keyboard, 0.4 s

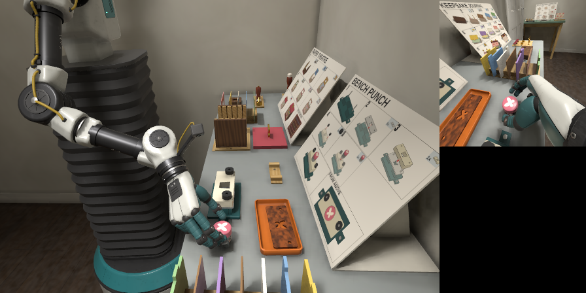R -28 412 417, 64 77 -7, -10 0 -100, 52, tips 15 13 124, 24 80 125, 7 81 125, -10 41 66, -21 39 60. Base. Camera 460, -3 47 88, 100 7 0

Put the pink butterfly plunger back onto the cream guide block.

> a1 f3 x7 thumb 0 7 0 index 0 -6 0 middle 0 -6 0
